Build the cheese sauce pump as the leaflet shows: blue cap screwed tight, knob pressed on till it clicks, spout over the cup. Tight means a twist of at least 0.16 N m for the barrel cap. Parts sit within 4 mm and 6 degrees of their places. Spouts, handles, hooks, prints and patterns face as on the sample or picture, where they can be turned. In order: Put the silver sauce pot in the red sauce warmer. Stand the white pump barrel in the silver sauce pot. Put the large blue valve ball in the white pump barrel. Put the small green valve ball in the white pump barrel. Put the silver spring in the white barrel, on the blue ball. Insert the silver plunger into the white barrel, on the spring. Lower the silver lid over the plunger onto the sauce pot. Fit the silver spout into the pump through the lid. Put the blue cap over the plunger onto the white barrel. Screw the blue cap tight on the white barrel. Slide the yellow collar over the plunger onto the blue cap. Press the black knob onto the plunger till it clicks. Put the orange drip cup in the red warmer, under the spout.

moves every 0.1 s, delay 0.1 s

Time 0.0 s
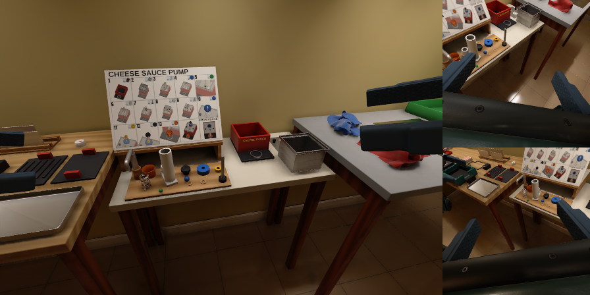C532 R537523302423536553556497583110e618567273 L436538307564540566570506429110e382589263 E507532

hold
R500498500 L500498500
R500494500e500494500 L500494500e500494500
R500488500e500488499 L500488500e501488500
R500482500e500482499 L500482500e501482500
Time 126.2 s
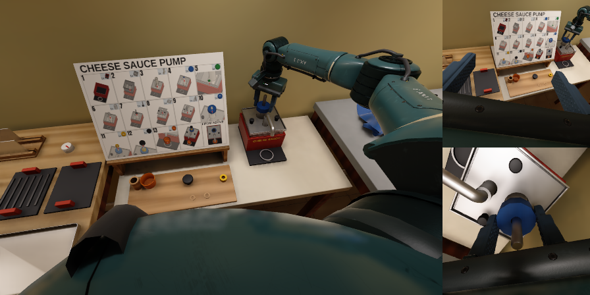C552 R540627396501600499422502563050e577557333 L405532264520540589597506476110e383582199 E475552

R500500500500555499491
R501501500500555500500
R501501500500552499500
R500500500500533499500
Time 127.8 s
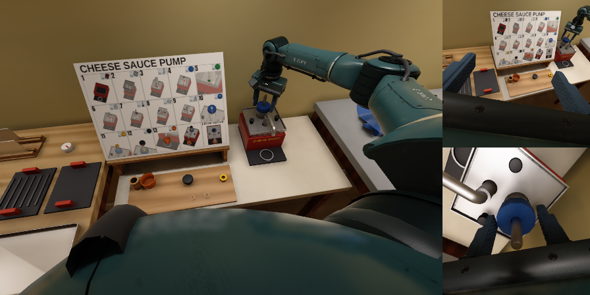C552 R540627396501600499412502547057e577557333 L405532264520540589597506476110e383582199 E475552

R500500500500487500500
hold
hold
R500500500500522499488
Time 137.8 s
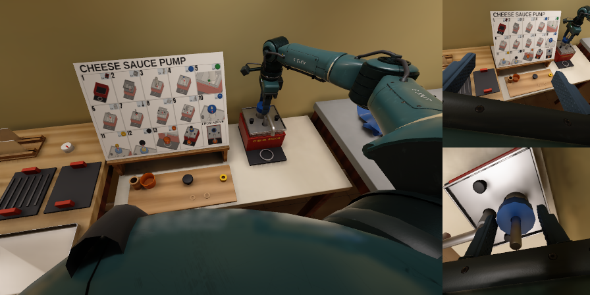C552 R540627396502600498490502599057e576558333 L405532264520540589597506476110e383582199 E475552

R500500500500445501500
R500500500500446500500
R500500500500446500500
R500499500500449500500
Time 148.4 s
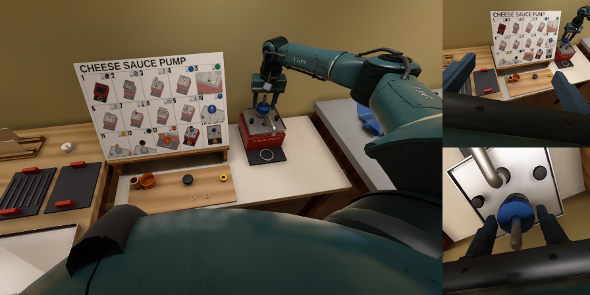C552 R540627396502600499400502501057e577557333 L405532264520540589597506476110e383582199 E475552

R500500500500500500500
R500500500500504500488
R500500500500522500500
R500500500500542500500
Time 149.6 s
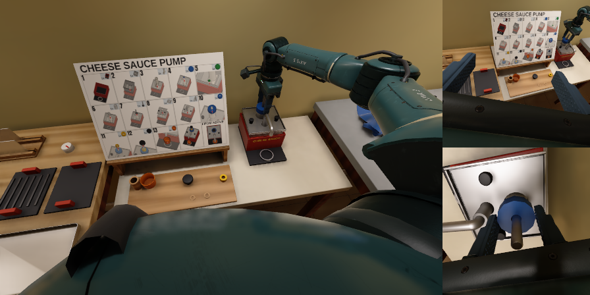C552 R540627396502600499485501599051e577558333 L405532264520540589597506476110e383582199 E475552

hold
hold
hold
hold
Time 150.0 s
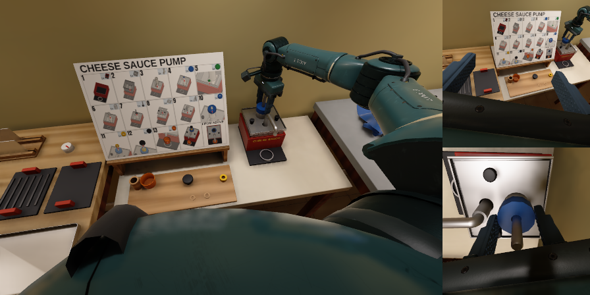C552 R540627396501600499460501591050e577558333 L405532264520540589597506476110e383582199 E475552

R500500500500505500500
R500500500500511500500
R500500500500514500500
R499500501500514500500
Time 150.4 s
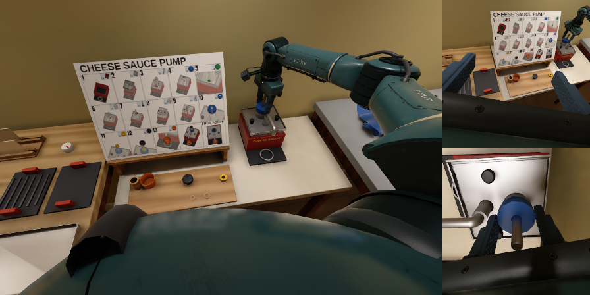C552 R540627396501600499466501594050e577558333 L405532264520540589597506476110e383582199 E475552

R500500500500509500500
R500500500
R500500500500498501500
R500500500500495500500
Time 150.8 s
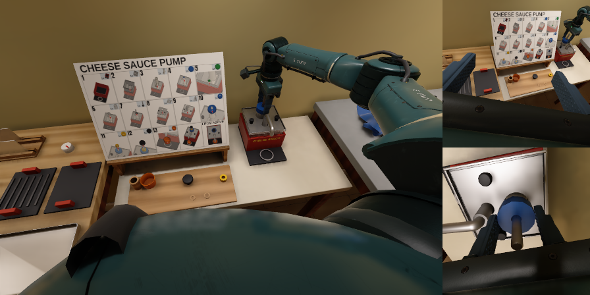C552 R540627396502600499478501597050e577558333 L405532264520540589597506476110e383582199 E475552

R500500500500495500500
hold
hold
R500499500500500500510
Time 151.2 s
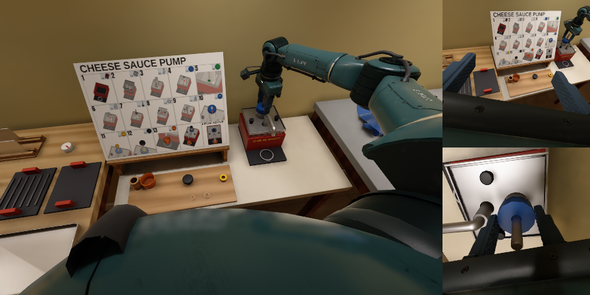C552 R540627396502600499473501596050e577558333 L405532264520540589597506476110e383582199 E475552

R500496500500501500507
R500489500499505500500
R500482500499510500500
R500474500500516500500
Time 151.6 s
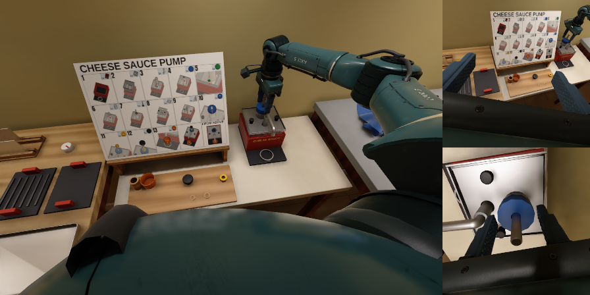C552 R540625396502600499476501597057e577557333 L405532264520540589597506476110e383582199 E475552

R499467499500520501500
R498464495501519502500
R497468489501515504500
R494482475502513505500
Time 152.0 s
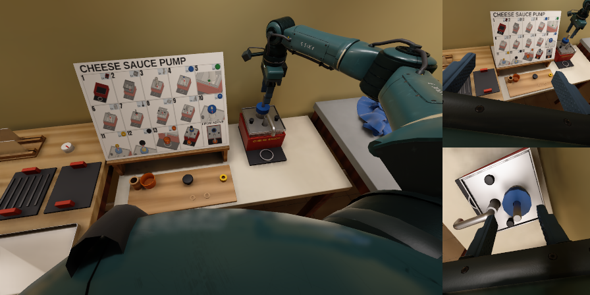C552 R540613395500600500501500600057e581552332 L405532264520540589597506476110e383582199 E475552

R490496463503513506500
R486510456503513506500
R484519455503514507500
R479527456503515507500
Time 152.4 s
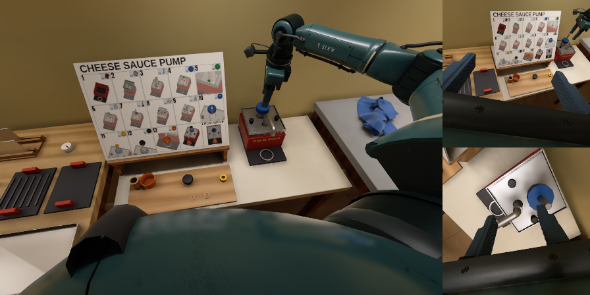C552 R536610382492600505520497598057e593551326 L405532264520540589597506476110e383582199 E475552

R476530459503516507500
R474532463503515508500
R473533465503515508500
R472533467503516507500
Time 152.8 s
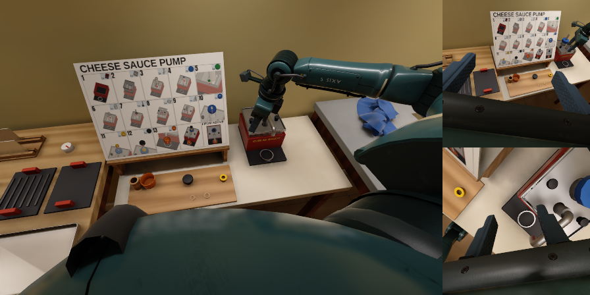C552 R527621364484598513541495591057e600555320 L405532264520540589597506476110e383582199 E475552

R471534468504516507500
R470535468504515508500
R470534469504515508500
R471533471503515507500e482528501
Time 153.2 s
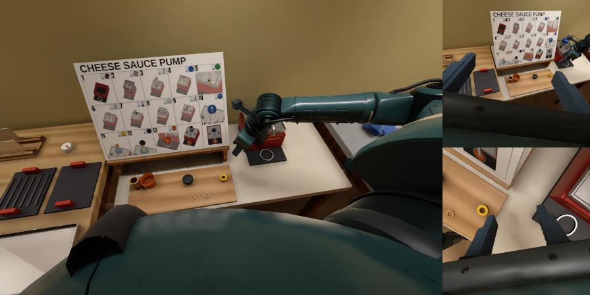C552 R515635350477595522560496580057e597563319 L405532264520540589597506476110e383582199 E475552

R473530475503514506500
R479524481503511505500
R486517486502508504500
R494509493
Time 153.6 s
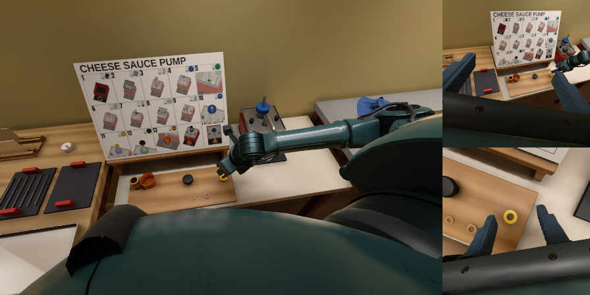C552 R503647340474591531575499567057e590575319 L405532264520540589597506476110e383582199 E475552

hold
hold
hold
R499506500500500500483
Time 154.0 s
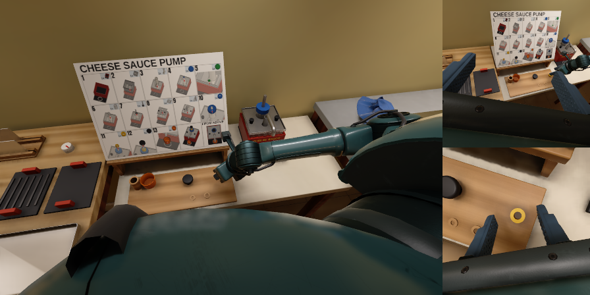C552 R502650338473591533577500564057e588578318 L405532264520540589597506476110e383582199 E475552

R499512500
R499518500
R500520500
R501518500
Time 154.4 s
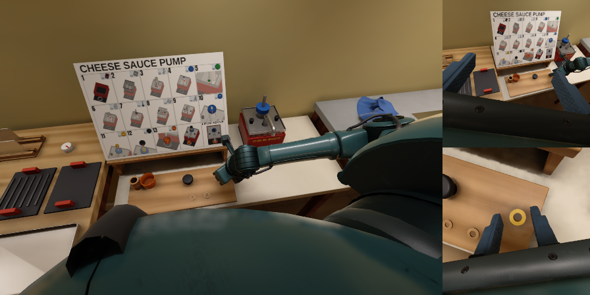C552 R501655338473591533577500564040e587580317 L405532264520540589597506476110e383582199 E475552

R500513500
R500507500
R500503500
hold
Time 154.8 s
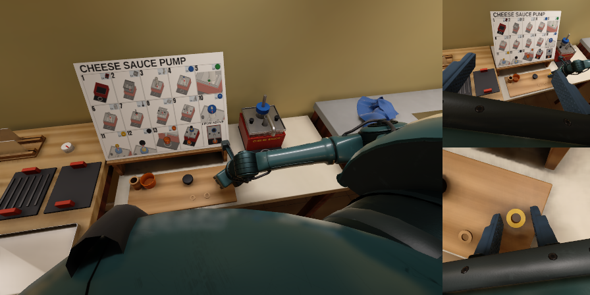C552 R501660338473591533577500564040e586582316 L405532264520540589597506476110e383582199 E475552

hold
R500500500500500500477
hold
hold
hold
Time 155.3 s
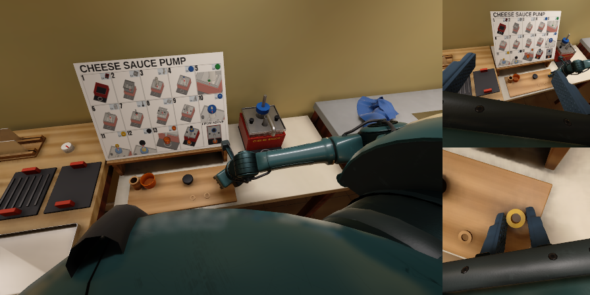C552 R501660338473591533577500564024e586582316 L405532264520540589597506476110e383582199 E475552

hold
hold
R500494500500501500500
R500484500500501500490
R502471504500502500500
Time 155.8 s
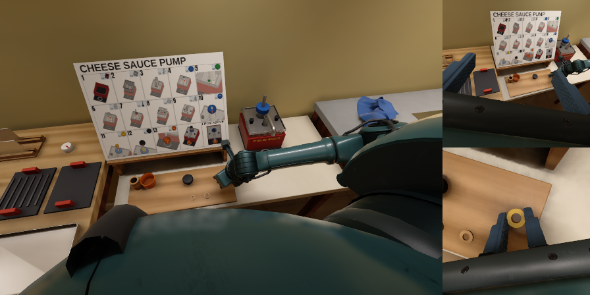C552 R501659338473591533577500564023e586582316 L405532264520540589597506476110e383582199 E475552

R505460508500503500500e509480508
R510453515500504500500
R514452521499504499500
R518456528499505499500
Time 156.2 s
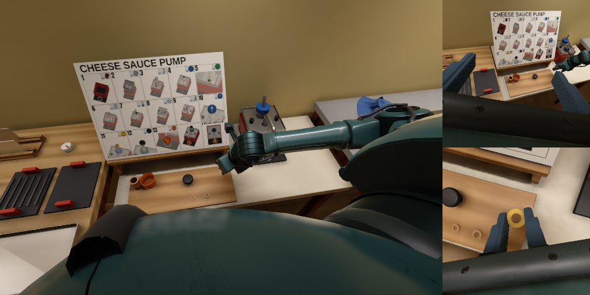C552 R505641342475591534580500560023e590574319 L405532264520540589597506476110e383582199 E475552

R521460533500505500500
R524465536500504500500
R526468539500504500500
R527471541500505500500
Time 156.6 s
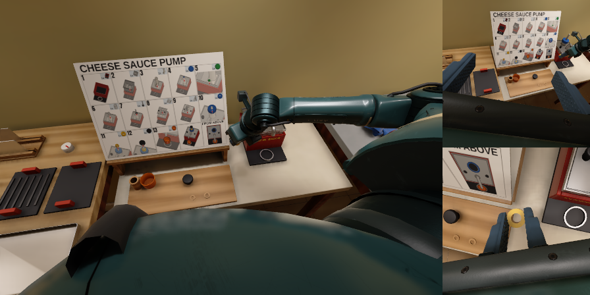C552 R514625356478591535584499554023e597564319 L405532264520540589597506476110e383582199 E475552

R528474542500505500500
R528476542500505500500
R528477543500505500500
R529478544500505500500
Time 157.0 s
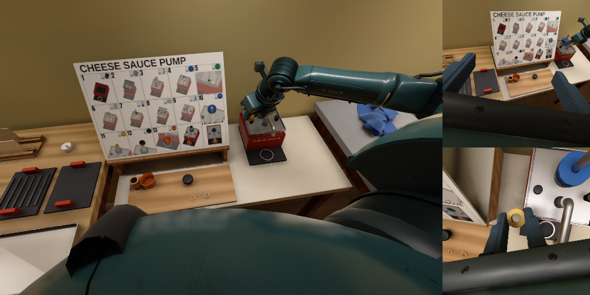C552 R525615374480591536588500548023e601557318 L405532264520540589597506476110e383582199 E475552

R529480543500504500500e498491504
R527484540500504500500e497491505
R523489535501504499500e495497505
R516498525501503499500e494502505
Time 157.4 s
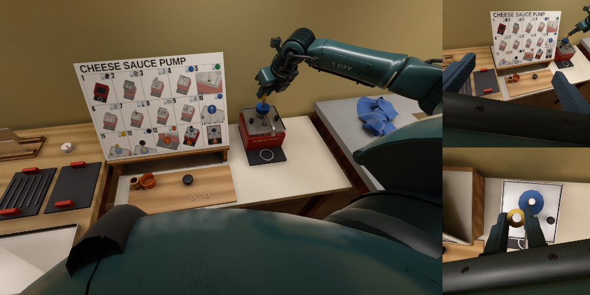C552 R537607391483591537590500543023e601553319 L405532264520540589597506476110e383582199 E475552

R509507513e496503503
R504510505500501500500
hold
hold
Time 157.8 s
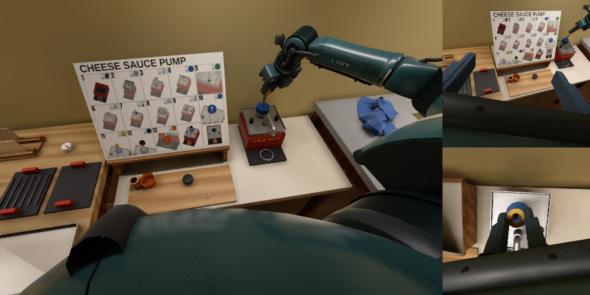C552 R540610397484591537591499541023e599554320 L405532264520540589597506476110e383582199 E475552

hold
R499501500
R499501500500500501500
R498502500
R498502500500500501500
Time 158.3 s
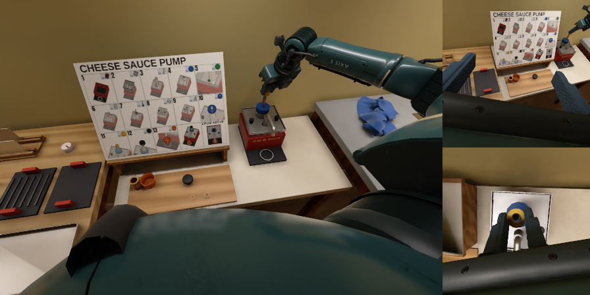C552 R540610397484591538591499541023e599554320 L405532264520540589597506476110e383582199 E475552

hold
R499501500
R500502500
R500504500
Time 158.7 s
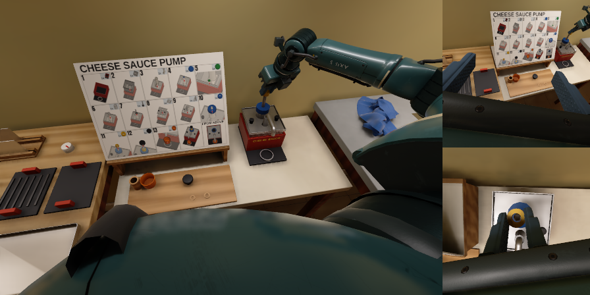C552 R539610397483591538591500541023e599554320 L405532264520540589597506476110e383582199 E475552

R500506500
R500506500
R500505500
R500505500
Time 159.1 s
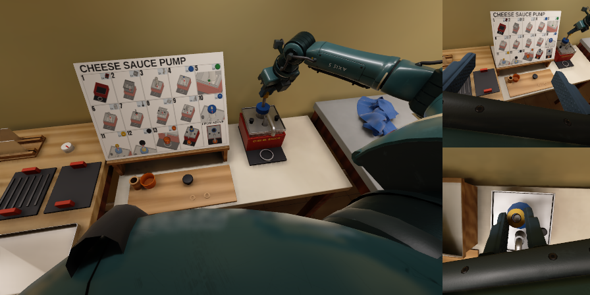C552 R539613397483591537591500541023e599555320 L405532264520540589597506476110e383582199 E475552

R500506500
R501506500
R501506500
R501506500
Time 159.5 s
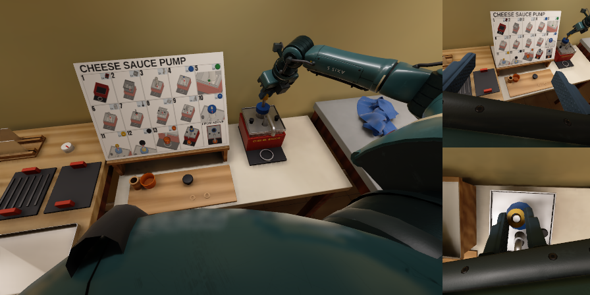C552 R539615397483591537591500541023e599556320 L405532264520540589597506476110e383582199 E475552

R500506500
R500505500
R500505500
R501505500
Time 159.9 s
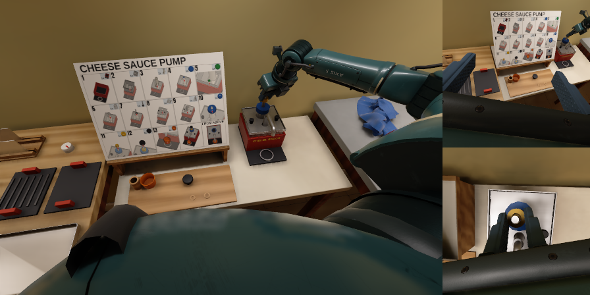C552 R539617397483591537591500541023e598557320 L405532264520540589597506476110e383582199 E475552

R501506500
R500506500
R500506500
R500505499
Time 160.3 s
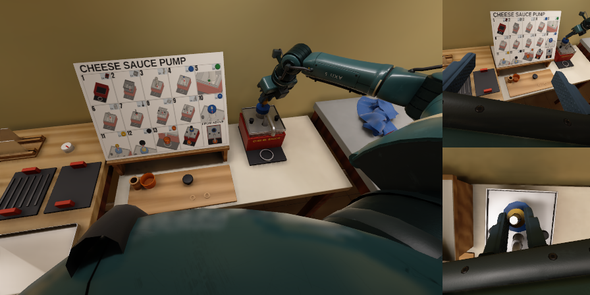C552 R540620397483591537591500541023e598557320 L405532264520540589597506476110e383582199 E475552

R500505499
R500505500
R500506501
R500506500
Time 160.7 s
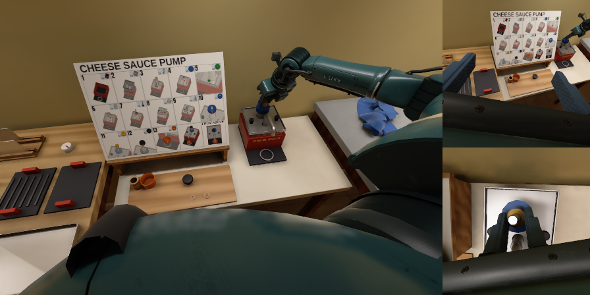C552 R540622396483591537591500541023e598558320 L405532264520540589597506476110e383582199 E475552

R500506500
R500505500
R500504500
hold
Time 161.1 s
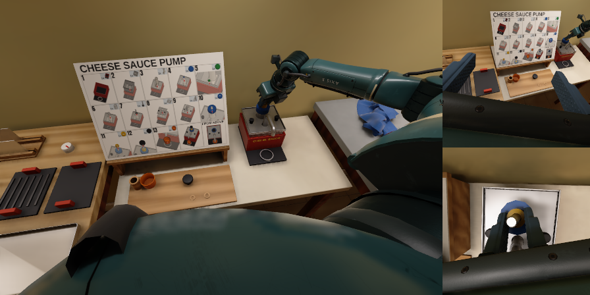C552 R540624397483591538591500541023e598559320 L405532264520540589597506476110e383582199 E475552

hold
R500503500
R500501500
hold
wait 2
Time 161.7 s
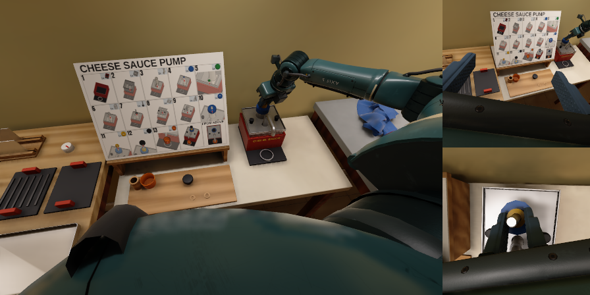C552 R540624397483591538591500541023e598559320 L405532264520540589597506476110e383582199 E475552

R500500500500500500527
R500497500
R500490500
R499481500
R499471499
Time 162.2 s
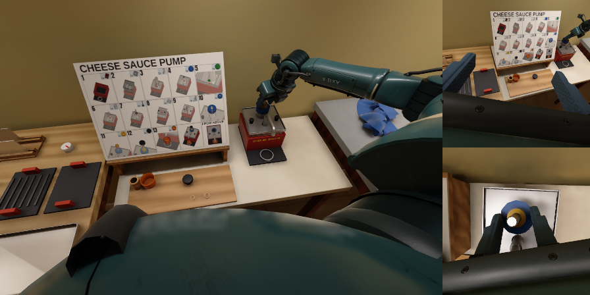C552 R540623396483591538591500541039e598558320 L405532264520540589597506476110e383582199 E475552

R498466498
R494470491
R485479481
R476493469
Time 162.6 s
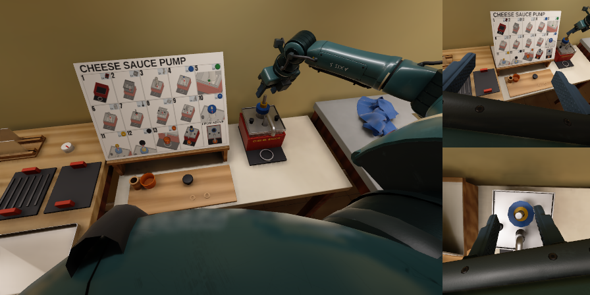C552 R538610395483591538591500541050e600555320 L405532264520540589597506476110e383582199 E475552

R470505461
R467514457
R466517457e494507503
R466520459e491510505
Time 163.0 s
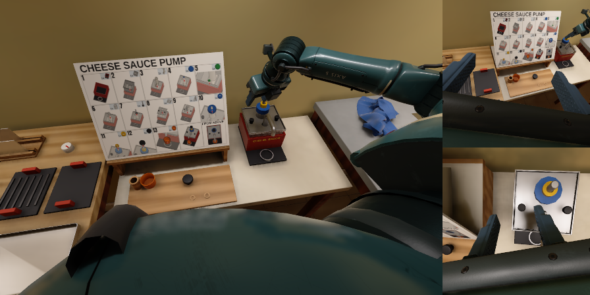C552 R527610380483591538591500541050e600555319 L405532264520540589597506476110e383582199 E475552

R465521460500499500500e486514507
R465522461
R463523462
R461523465
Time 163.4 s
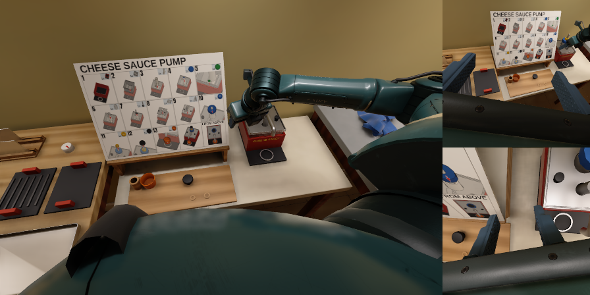C552 R513619363483591538591500541050e594561322 L405532264520540589597506476110e383583199 E475552

R460523467
R458524470
R457525473e458525507
R455526475
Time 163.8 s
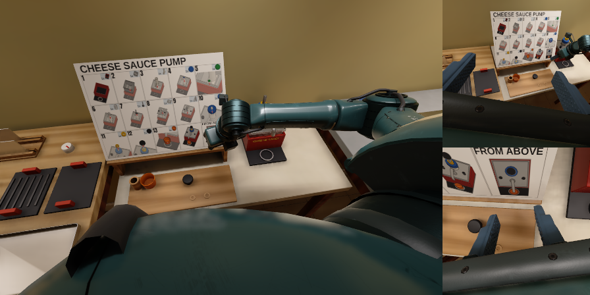C552 R496628349482591538591500541050e581573325 L405532264520540589597506476110e383583199 E475552

R455526477
R458528478
R463529481500500499500
R474525487
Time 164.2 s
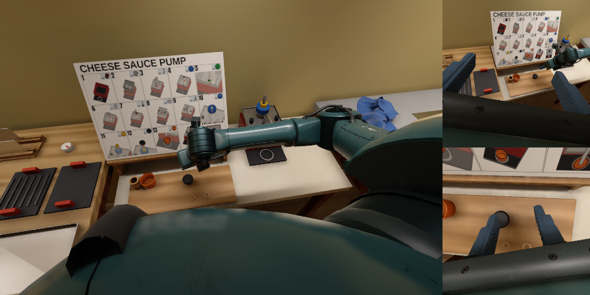C552 R478639339482591538591500541050e562583326 L405532264520540589597506476110e383582199 E475552

R484520492
R494511497
hold
R500500500
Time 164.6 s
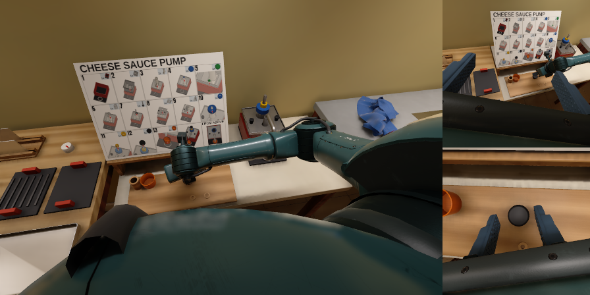C552 R470647335483591539591499541050e553588323 L405532264520540589597506476110e383582199 E475552

hold
R500501500500500500504
R500507501
R500514502
R500520502
